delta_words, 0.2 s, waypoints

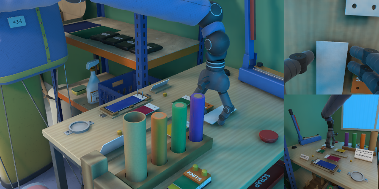R 229 577 999, 0 100 0, -68 0 74, 62, tips 0 -43 177, 15 42 178, -15 41 178. Camera 603, -1 44 90, 100 2 0

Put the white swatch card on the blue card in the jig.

R down 1 open 1t500501500i500500500m500500500
